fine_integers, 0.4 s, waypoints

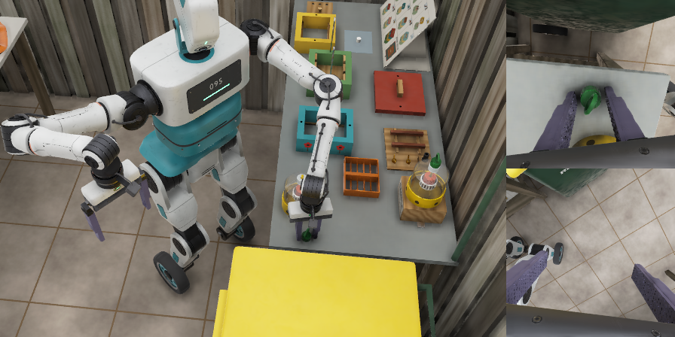R 320 -452 390, 0 0 -100, 0 -100 0, 128. L 519 35 19, -1 0 -100, -57 -82 0, 43. Base. Camera 1113 -739 1549, -46 42 -78, 68 73 -1
31987,-45191,39016,31414,10,1,12800,51910,3490,1944,29959,-9437,-83,4252,0,0,0

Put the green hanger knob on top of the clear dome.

31982,-45160,39047,31414,10,2,12800,51948,3478,1694,29964,-9441,-50,1899,-2,-3,-2
